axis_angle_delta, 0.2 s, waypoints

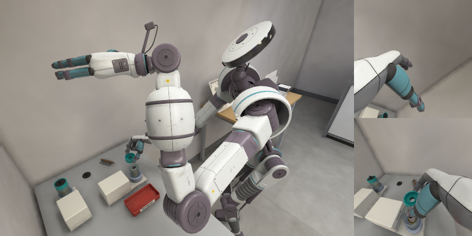R 698 110 167, 46 45 -76, 71 -71 1, 34, tips 22 20 153, 22 93 154, 9 56 78. L 693 345 766, 87 -47 -15, -48 -87 -7, 119, tips 21 14 152, 30 -130 154, 6 -130 154. Base. Camera 390 896 923, 4 -84 -53, -100 -3 -2

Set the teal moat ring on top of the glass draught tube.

right position: -1.3 1.8 -0.9; gripper: 1.9; thumb: 0.1 1.1 -0.1; index: 0.1 -1.0 -0.1; middle: 0.0 0.0 0.0
left position: 0.0 0.0 0.0
base: 0.0 0.0 0.0
